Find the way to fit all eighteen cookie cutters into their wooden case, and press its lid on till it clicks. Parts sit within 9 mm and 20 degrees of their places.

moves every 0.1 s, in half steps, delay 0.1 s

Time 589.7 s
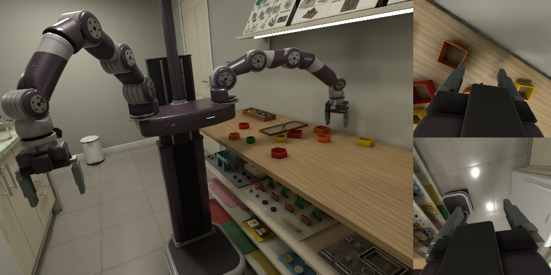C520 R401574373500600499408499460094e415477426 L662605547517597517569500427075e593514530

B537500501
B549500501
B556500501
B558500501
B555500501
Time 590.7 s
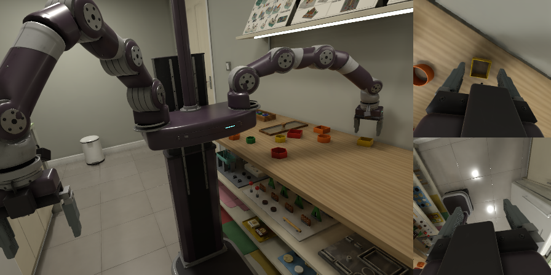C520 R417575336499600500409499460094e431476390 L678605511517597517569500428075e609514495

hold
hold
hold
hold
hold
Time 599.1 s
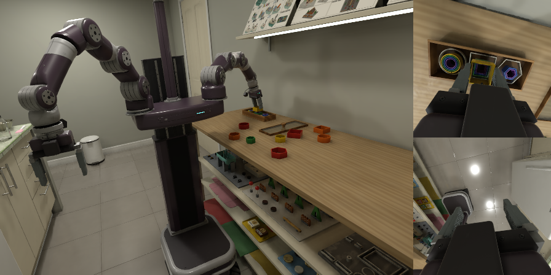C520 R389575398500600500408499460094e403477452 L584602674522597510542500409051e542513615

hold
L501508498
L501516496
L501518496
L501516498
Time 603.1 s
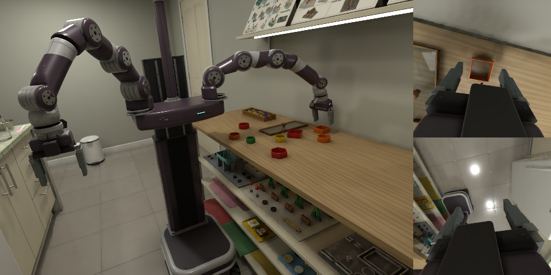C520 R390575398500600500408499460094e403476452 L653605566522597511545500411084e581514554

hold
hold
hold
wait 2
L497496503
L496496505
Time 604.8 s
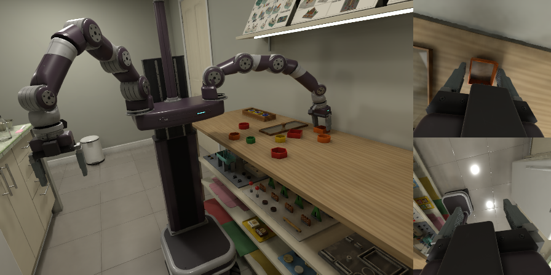C520 R390575398500600500408499460094e403477452 L652614566521597511544500410071e582520554

L497496501500500500485
hold
L498498499500500500494
hold
hold
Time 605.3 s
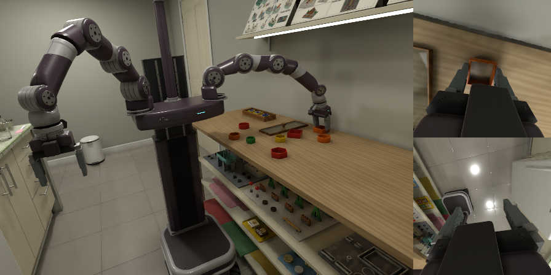C520 R390575398500600500408499460094e403477452 L652614566521597511544501410059e582520554

L497496501
L497490503
L496466507
L489442513
L474432540
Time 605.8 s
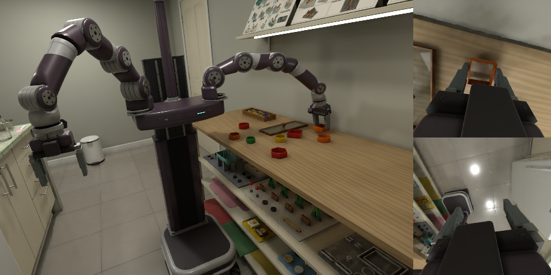C520 R390575398499600500408499460094e403477452 L651608567522597511544500410059e581515555

L455438567
L442458588
L437480597500500500500
L435494601
L435498603
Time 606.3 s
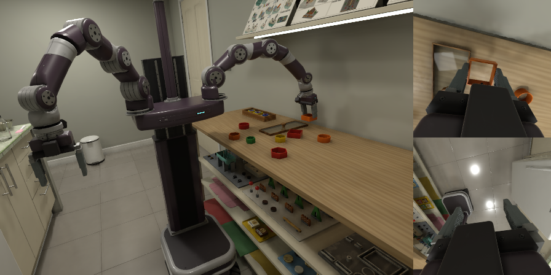C520 R390575398500600500408499460094e403477452 L638600588522597511544500410059e573500567

L435498601
L435498601
L435498601500502500500
L433498600
L435496601
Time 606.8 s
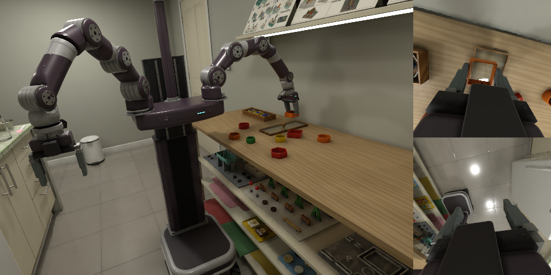C520 R390575398500600500408499460094e403477452 L621600614523597510543499410059e565497583

L435498601
L435498601
L436498599502500501500
L436498599
L436498599502500501500
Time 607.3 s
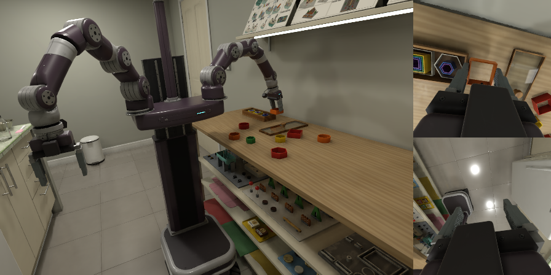C520 R390575398500600500408500460094e403477452 L605600640522597510543500410059e555499597

L436498599
L438498600
L438500600502502501500
L439502596
L449508580
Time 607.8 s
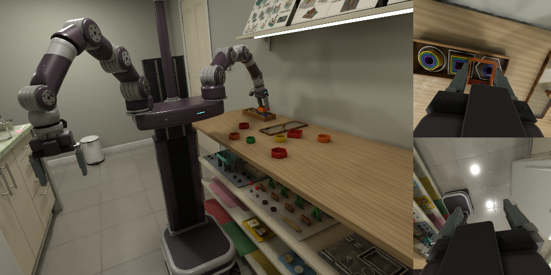C520 R390575398500600500408500460094e403477452 L589600666522597510541500409059e545507611

L462512559
L479510531
hold
L499500497500500500500
hold
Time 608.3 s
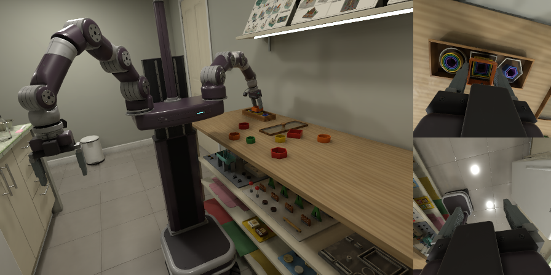C520 R390575398500600500408499460094e403477452 L583602674522597510542500409059e541513615

L501498498
hold
hold
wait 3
L501498496
hold
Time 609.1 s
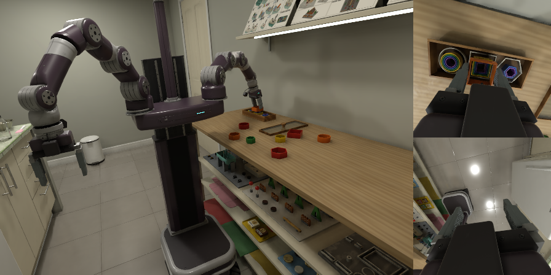C520 R390575398500600500408499460094e403477452 L584602674522597510542500409059e542513615

hold
hold
L503510499
L504518499
L504520499
L502516501
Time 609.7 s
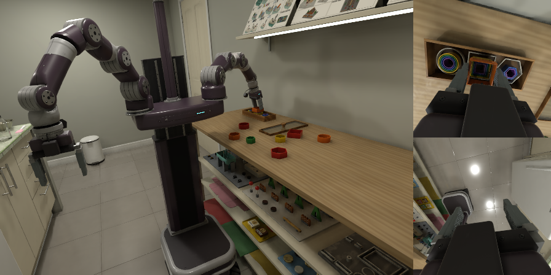C520 R390575398500600500408499460094e403477452 L585605673522597510542500409059e542515615

L500526500
L500534500
L500532500
L500520500501500498514
L500506500501500498504
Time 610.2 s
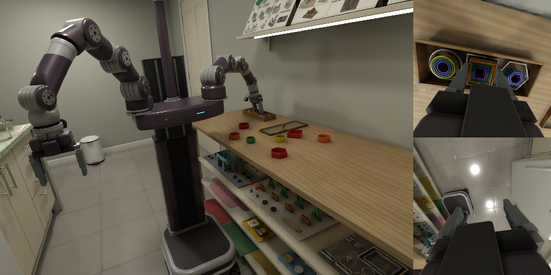C520 R390575398500600500408499460094e403477452 L585612674522597510541500409059e543522616

L499498497
L499478497
L501462492
L514460465501500503500
L526472428498502506521
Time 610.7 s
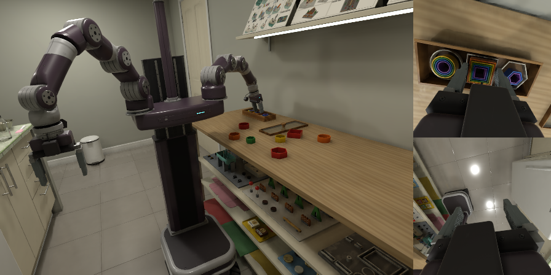C520 R390575398500600499408499460094e403477452 L585608673523597510542500409063e543515614

L536484404
L539492393496500505500
L541498387496500507500
L541498387496500507500
L541500387496500505500
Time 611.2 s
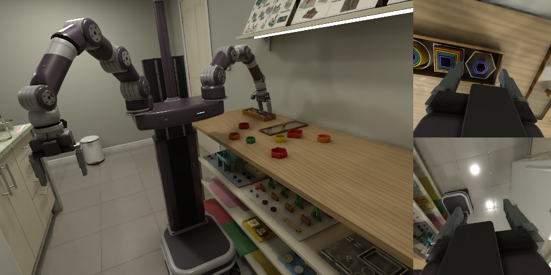C520 R390575398499600499408499460094e403477452 L595605647518598509541501409084e552502601

L541500389496500505500
L541500387496500505500
L543498388496502505500
L543498388496502505500
L541500389496500505500
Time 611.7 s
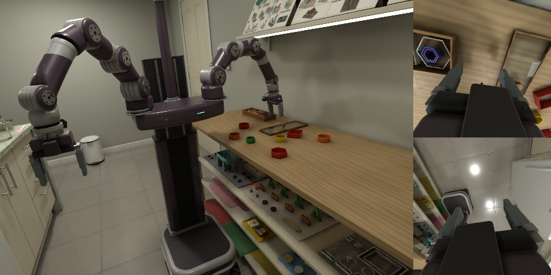C520 R390575398499600500408499460094e403477452 L606605618514599507541501409084e561497586

L541500389496500505500
L541500389496500505500
L541500389496500505500
L541500389496500505500
L542500390496502505500
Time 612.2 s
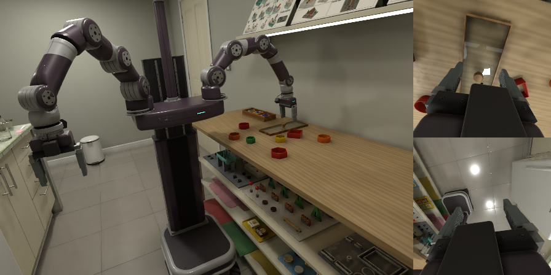C520 R390575398499600500408499460094e403477452 L616605590509599505541501409084e569496570

L542498390496502505500
L542498390496500505500
L542500390496500505500
L542500390496500505500
L541500389
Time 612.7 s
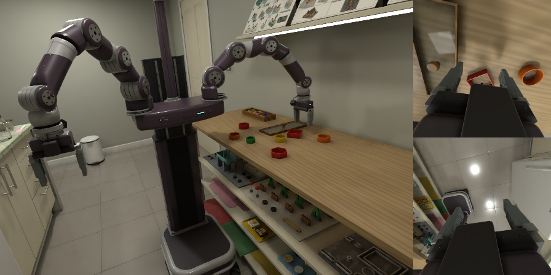C520 R390575398500600500408499460094e403477452 L627606561504600503541501409084e576501553

L541498389495500503500
L540500391494500504500
L535500406
L527502429497502501500
L515500461
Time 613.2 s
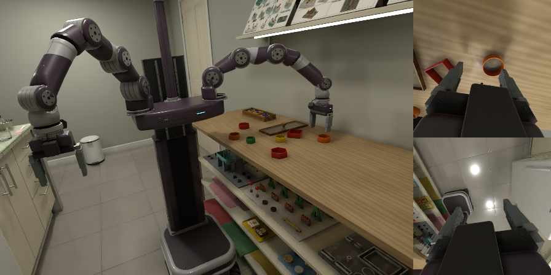C520 R390575398500600500408499460094e403476452 L637606535500600501541501409084e580511539

L504500487498500499500
hold
L499498502
hold
hold
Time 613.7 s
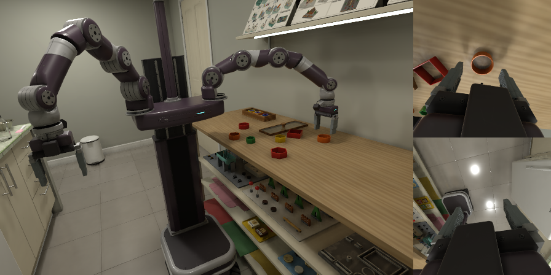C520 R390575398500600500408499460094e403476452 L639606531500600500541500409084e580512538

hold
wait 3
L497498503
hold
L499496504
hold
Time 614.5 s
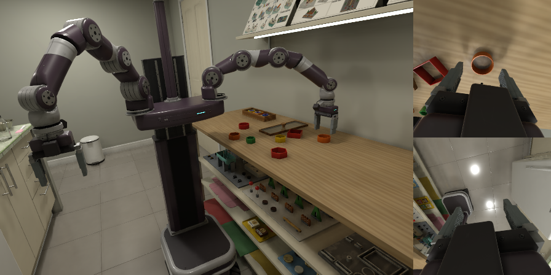C520 R390575398500600500408499460094e403476452 L639606532500600500541500409084e580512539

hold
L497498501
L497508501502500494500
L500526500507500485500
L502536501508500482488
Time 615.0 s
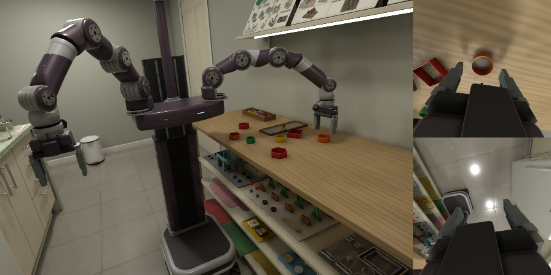C520 R390575398500600500408499460094e403476452 L639608532505600502541500409084e580512538

L500538500506500487500
L499528502502500492500
L499514502
hold
hold
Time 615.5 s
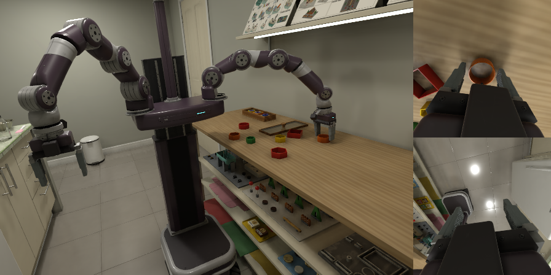C520 R390575398500600500408499460094e403476452 L639615532511599505541500409072e580514537

L497498501500500500484
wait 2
L499498502500500500496
L499496502
hold
L497480501
